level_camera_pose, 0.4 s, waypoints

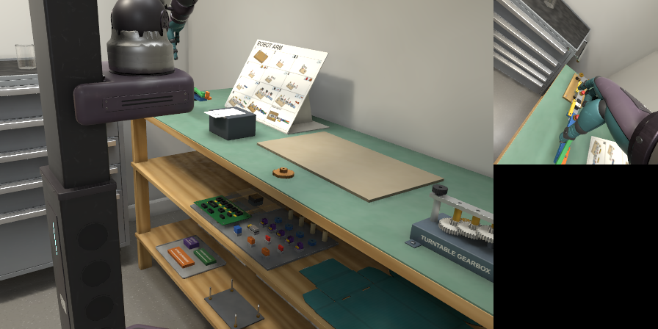R -272 224 1654, -1 100 1, -58 -2 81, 72, tips 15 -12 123, 15 106 124, 6 44 74, -10 40 66, -22 39 59. Base. Camera 1301, 1 36 93, 100 -4 0
R432556663499600501442498581072t500500500i500500500m500500500r500500500l500500500 B500500500

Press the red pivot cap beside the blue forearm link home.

R431555663500600500442500581072
